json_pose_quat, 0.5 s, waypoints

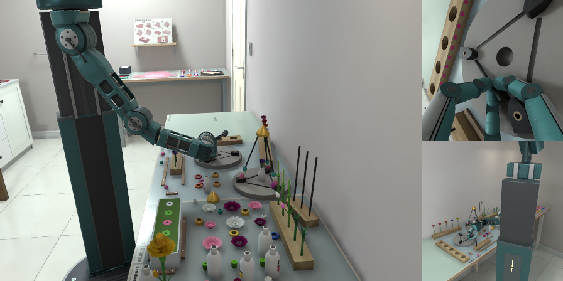R 90 465 39, -64 34 -68, 61 -32 -73, 4, tips 0 -10 152, 9 5 153, -10 6 153. Base. Camera 1307 -66 620, -85 38 -36, 42 91 -3
{"arm": {"position": [0.090, 0.465, 0.039], "rotation": [0.341, -0.787, -0.473, 0.204], "gripper": 0.004, "thumb": [0.000, -0.010, 0.152], "index": [0.009, 0.005, 0.153], "middle": [-0.010, 0.006, 0.153]}, "base": [0.000, 0.000, 0.000]}

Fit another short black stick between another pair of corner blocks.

{"arm": {"position": [0.089, 0.465, 0.040], "rotation": [0.337, -0.790, -0.470, 0.205], "gripper": 0.016, "thumb": [0.000, -0.016, 0.152], "index": [0.015, 0.009, 0.152], "middle": [-0.015, 0.008, 0.152]}}
